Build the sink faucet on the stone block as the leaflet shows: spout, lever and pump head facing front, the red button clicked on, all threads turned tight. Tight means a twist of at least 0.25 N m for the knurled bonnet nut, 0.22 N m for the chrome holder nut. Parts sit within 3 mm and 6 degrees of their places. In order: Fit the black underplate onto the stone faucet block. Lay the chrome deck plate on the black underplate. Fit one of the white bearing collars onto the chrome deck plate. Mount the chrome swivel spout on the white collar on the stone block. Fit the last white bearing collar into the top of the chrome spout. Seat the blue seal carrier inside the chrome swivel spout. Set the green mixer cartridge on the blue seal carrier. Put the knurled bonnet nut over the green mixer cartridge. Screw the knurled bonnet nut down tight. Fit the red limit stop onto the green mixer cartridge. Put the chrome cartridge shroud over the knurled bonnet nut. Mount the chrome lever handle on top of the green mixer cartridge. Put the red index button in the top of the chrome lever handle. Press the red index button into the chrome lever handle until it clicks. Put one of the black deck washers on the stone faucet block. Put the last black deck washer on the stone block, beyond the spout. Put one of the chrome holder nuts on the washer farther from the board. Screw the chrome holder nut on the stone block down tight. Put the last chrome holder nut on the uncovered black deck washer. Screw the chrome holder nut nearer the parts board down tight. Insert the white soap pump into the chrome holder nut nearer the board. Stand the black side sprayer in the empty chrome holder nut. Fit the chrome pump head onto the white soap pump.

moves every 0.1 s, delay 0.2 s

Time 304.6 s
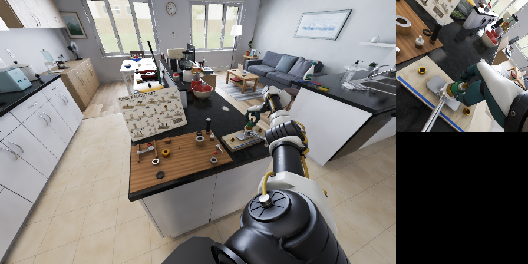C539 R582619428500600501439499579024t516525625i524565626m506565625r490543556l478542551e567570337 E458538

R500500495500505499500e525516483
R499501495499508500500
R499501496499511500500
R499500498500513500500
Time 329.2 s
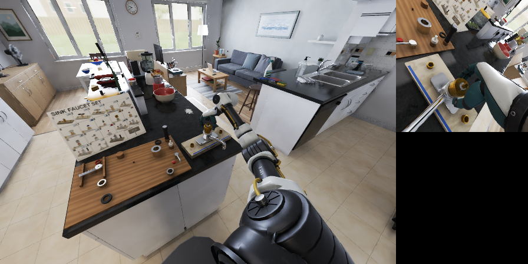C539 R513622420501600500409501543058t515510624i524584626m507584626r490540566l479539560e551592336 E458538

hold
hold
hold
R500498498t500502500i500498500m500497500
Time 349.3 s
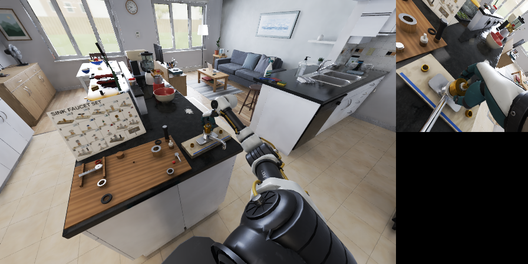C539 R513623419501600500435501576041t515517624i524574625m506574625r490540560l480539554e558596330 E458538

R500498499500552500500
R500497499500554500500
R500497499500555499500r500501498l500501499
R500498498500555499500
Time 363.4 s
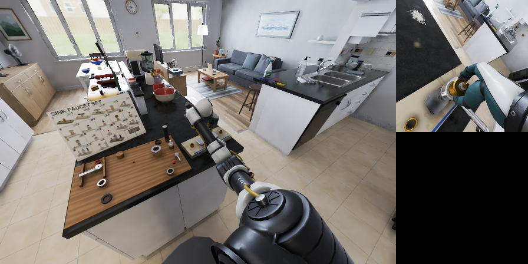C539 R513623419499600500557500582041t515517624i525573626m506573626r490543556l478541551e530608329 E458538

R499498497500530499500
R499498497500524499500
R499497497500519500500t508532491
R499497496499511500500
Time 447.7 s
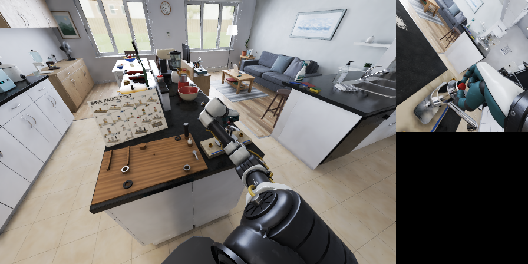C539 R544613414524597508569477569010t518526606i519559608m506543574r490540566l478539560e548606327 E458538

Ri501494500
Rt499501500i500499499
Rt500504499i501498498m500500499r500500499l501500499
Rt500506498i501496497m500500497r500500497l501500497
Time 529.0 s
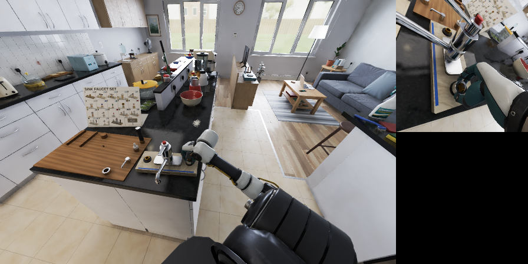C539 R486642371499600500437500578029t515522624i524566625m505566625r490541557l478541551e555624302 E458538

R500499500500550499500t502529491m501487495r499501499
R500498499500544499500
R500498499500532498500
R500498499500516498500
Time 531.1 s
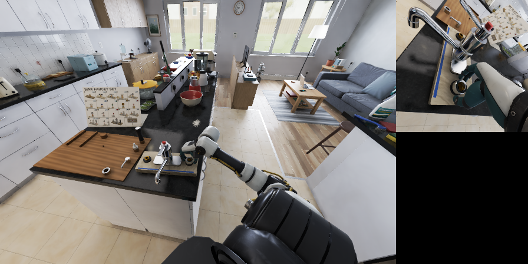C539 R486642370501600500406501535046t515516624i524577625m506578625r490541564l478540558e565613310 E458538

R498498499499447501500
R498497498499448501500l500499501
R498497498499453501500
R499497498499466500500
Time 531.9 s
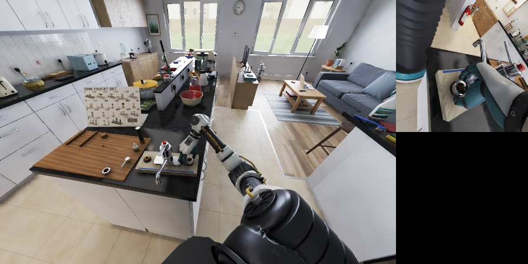C539 R486642370500600500428500431046t515516624i524577625m506578625r490540566l478539560e542612324 E458538

Rt500505500i500495500m500496500
hold
Ri500495500m500496500
R500498499t500504500i500495500m500496500
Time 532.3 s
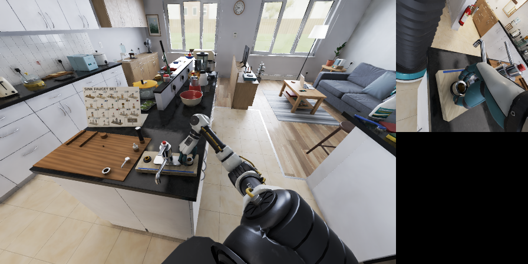C539 R486642370500600500427500431042t515518624i524575625m506576625r490540566l478539560e541612324 E458538

Rt500504500i500495500m500496500
Rt500499500i500495500m500496500
Ri499500500m500496500
Rm500496500
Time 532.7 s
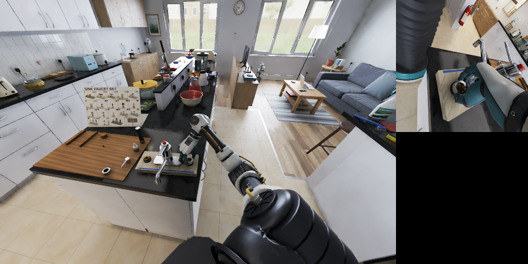C539 R486642370500600500427500431033t515521625i524569626m506570625r490540566l478539560e541612324 E458538

Rt500501500i500499500m500501500
Rt501513498i500493499m500496499r500500499l501500499
Rt502522495i499488497m500491497r500500497l501500497
Rt501519495m500491497
R500498498500502500500t502521495i498488497m500491497r500500497l501500497
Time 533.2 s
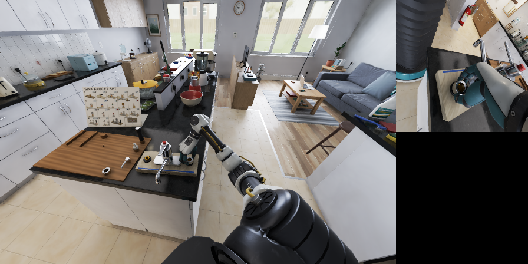C539 R486642370500600500427500431030t515523624i524568626m506568625r490540565l479539559e541612324 E458538

R500498499500515500500t502520495r500500497l501501497
R500499499500530500500
R500499499500544500500r500500497l500500498
R500499500500551500500t502523493i498487496m499489496r500501497l500500498
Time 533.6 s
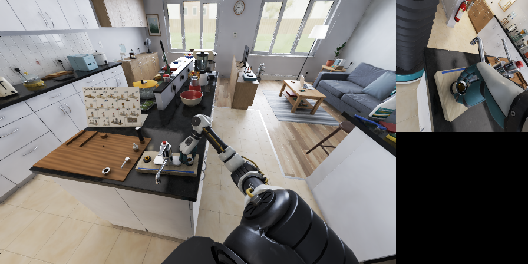C539 R486642370500600500419500442030t515523624i524568625m506568625r490540561l479539555e544612324 E458538

R500499500500553500500t503526492i498486496m499488495l500500498
R500499500501552500500t503529490i498484495m500486494r500501498l500501498
R499499500501552500500r500501498
R499499500501552500500t503528491l500501499
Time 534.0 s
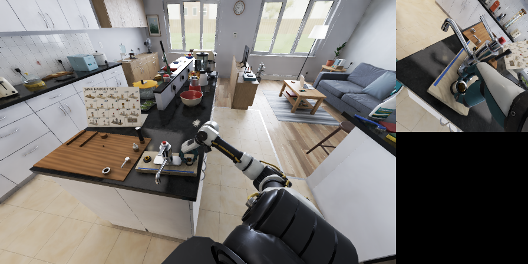C539 R486642371500600499400500507029t515524624i524568625m506568625r490541558l479540553e563609317 E458538

R499498500501552500500r500501499l500501499
R500498500500553500500
R500499501500553499500
R500499501500553499500t504529490m499487495r500501499
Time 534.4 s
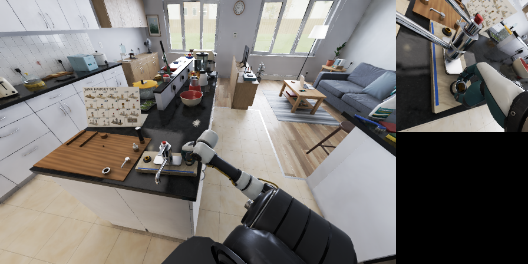C539 R486642371499600499437500578029t515524624i525568625m507568625r490542557l478541551e555624302 E458538

R500498500500550498500
R500498500500545498500
R500498500500532498500
R500498500501516499500
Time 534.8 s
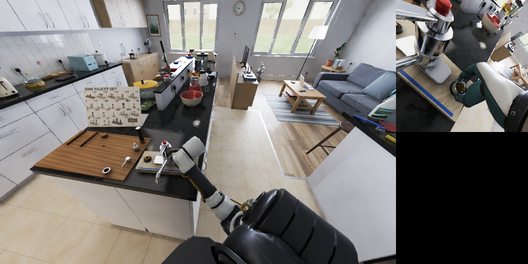C538 R486642371499600499495501600029t515523624i525567625m506567625r490542556l478541551e532634293 E458538

hold
R500498500500501499500
hold
hold
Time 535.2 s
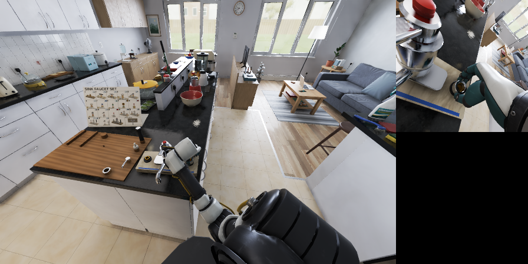C538 R486642371499600500516500599029t516523624i525567625m506567624r490542556l478541551e521635290 E458538

R500498500500499499500t502523494i497489497m499491497
Rt501508498i499496499m500497499
R500498500500498500500t500499500i500501500m500501500
R500498500500496500500t500497500i501503500m501503500
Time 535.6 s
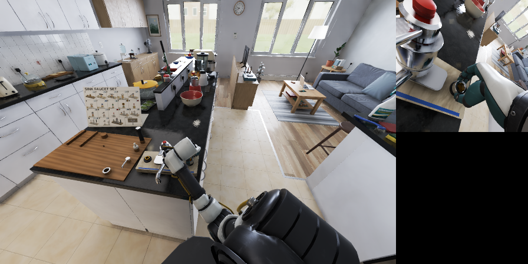C538 R486642371500600500516500599029t516523624i524567625m506567625r490542556l478541551e521634290 E458538

R500499499500484500500t500496500i501505500m500505500
R499499499500469499500t499494500i500510500m500509500r500500503l500500503
R499499499500457500500i499507500r500499504l500499503
R499498499500450500500t499498500r500498507l501498506
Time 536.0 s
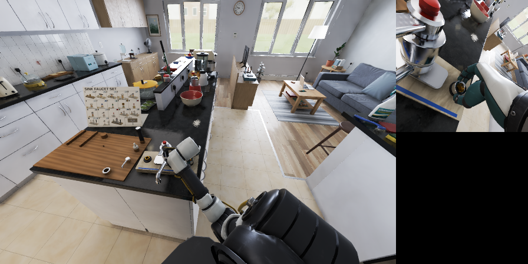C539 R487642371500600500502500600038t516518624i525571625m506571625r490542556l478541551e524634290 E458538

R499498498500447500500t500501500r500500504l500499504
R498498497499447501500m500501501r500500504
R497499497499447501500r500500502l500500502
R498499497499447501500
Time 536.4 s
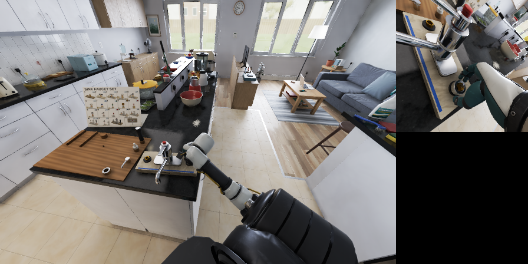C539 R486642371501600501438500579047t515515624i524577625m506577625r490541562l478540557e550627299 E458538

R498499498499449501500r500500502
R498498499499450501500r500500502l501500501
R498498499499448501500
R499497499500446501500r500499501
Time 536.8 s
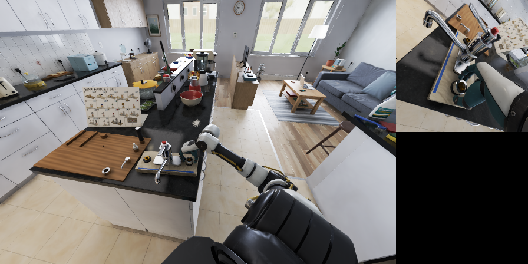C539 R486642370501600500400501510046t515516624i524577625m506578626r490541565l478540559e564610315 E458538

R499497498500448501500
R499498498499454501500
R498498498499466500500
R499498498499482500500
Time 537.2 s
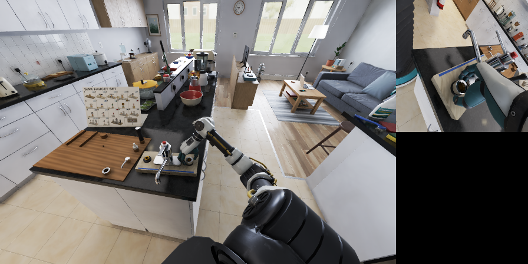C539 R486642370500600501414501449046t515516624i524577625m506578626r490540566l479540559e552611321 E458538

hold
hold
hold
Rt500505500i500495500m500494500
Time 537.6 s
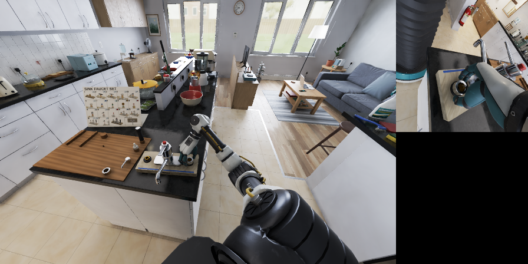C539 R486642370500600500428500431046t515516624i524577625m506578626r490540566l479540559e542612324 E458538

hold
R499498499t500505500i500495500m500494500
Rt500504500i500495500m500494500
Rt500504500i500495500m500494500
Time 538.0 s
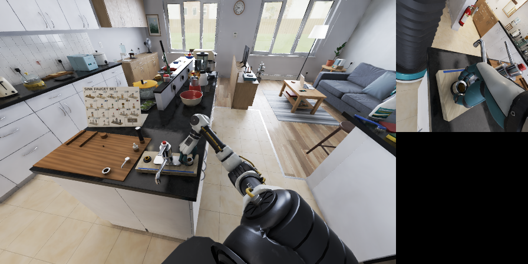C539 R486642370500600500428500431037t515520624i524572625m506572626r490540566l479540559e541612324 E458538

Rt500499500i500495500m500494500
Rt500505499i499498500m500497499
Rt501518496i499493498m500492496r500500498l500500499
Rt502530491i498488496m499487494r500500497l500500497
Rt503532490i498486496m499485494
R500498498500502500500i498484496m499484494r500500497
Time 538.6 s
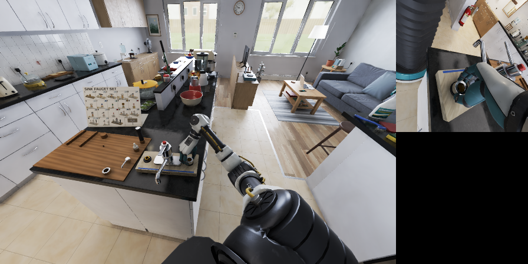C539 R486642370500600500428500431031t515522624i524569626m506568626r490540566l479540559e541612324 E458538

R500498498501515500500t503531490r500500497l501501498
R500498499501530500500l501501498
R500499500500544500500t504531489i498485495r500500497l500501498
R500499500500551500500
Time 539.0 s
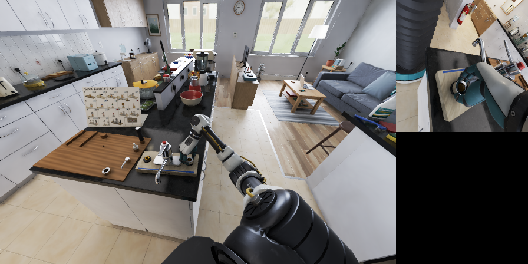C539 R486642370500600500422500437029t515523624i524568625m506567625r491540562l479540556e544612323 E458538

R500499500500553500500r499500497l500500498
R500499500501552500500
R499499500501552500500i497484495r500501498l500501498
R499499500501553500500
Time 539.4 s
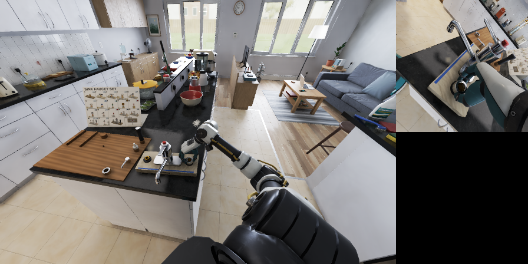C539 R486642371501600499400501498029t515524624i524569625m505568625r490540559l479541553e562609317 E458538

R499498500501553500500
R500498500501553500500t502530489r499501499l500500499
R500498501500554500500
R500499501500553499500
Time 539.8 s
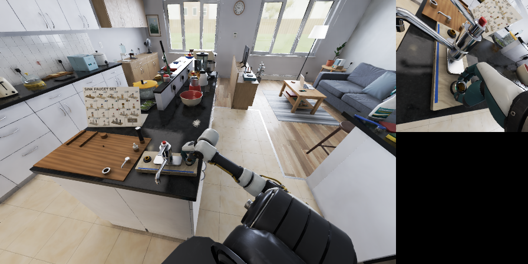C539 R485642371500600500424500565029t516524624i523569625m505567625r491541557l478542552e561619306 E458538

R500498500500550498500r500502499
R500498500500544498500
R500498500500533499500
R500498500500516499500
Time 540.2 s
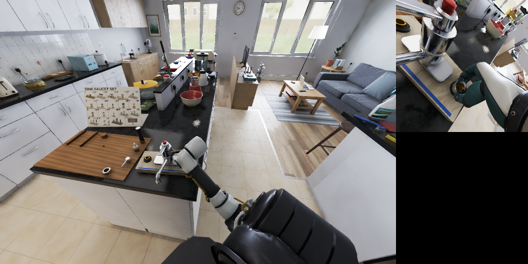C538 R486642371499600500487500599029t516523624i523568625m505566625r490542556l478542551e533634292 E458538

R500498500500505499500t501532490i499485496m500487495
hold
hold
R500498500500499499500t500525493i498489497m500490496
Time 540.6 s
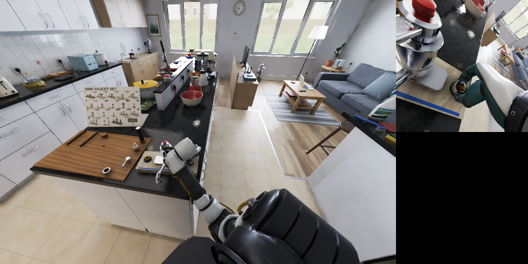C538 R487642371499600500516500599029t516523624i523568625m506566625r490543556l478542551e521635290 E458538

R500498500500498499500t500509498i499496499m500496499
Rt500499500i500501500m500501500
R500498499500496500500t500497500i500503500m500503500
R500499499500483500500t500496500i500505500m500505500
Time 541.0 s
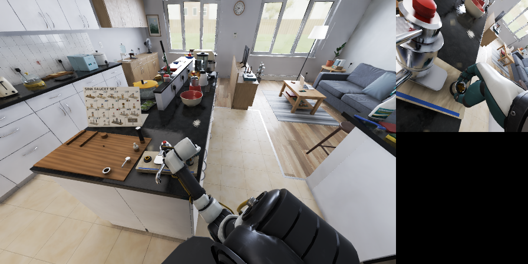C538 R486642371500600500516500599030t516522625i524568625m506566625r490543556l478542551e521634290 E458538

R499499499500469500500t499494500i500510500m500511500r500498504l500499504
R499499499500457500500t499496500i500507500m500508500r500499504l500499503
R499498499500450500500t499499500r500498507l501498506
R498498498500446500500r500500504l500500503
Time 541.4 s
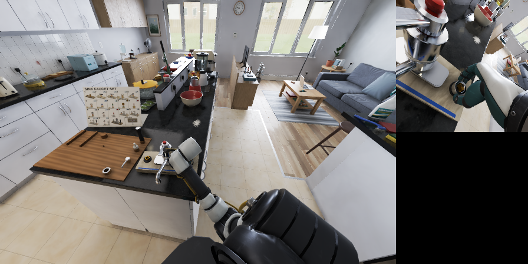C539 R487642371500600500494500600041t516517625i524573625m506572626r490543557l478541552e529634291 E458538

R498498497499446500500r500500503l500500503
R498499497499447501500r500500502l500500502
R498499498499447501500r500500502
R498498498499448501500
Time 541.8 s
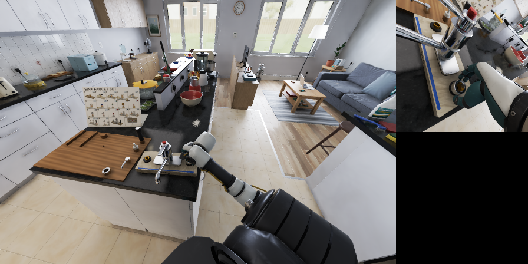C539 R486642371501600500430501572046t515516625i524577625m506577625r490541563l478540557e557623303 E458538

R498497499499449501500r500500502l501500501
R498498499499448501500r500499501
R498498499499446501500r500499501
R498498498499448501500l500499501
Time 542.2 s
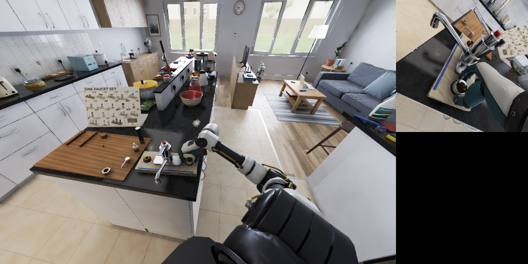C539 R486642371501600500400501499046t515516625i524577625m506577625r490541565l479540559e561610318 E458538

R499498498499453501500
R499498497499466501500
R499497498500482500500
hold
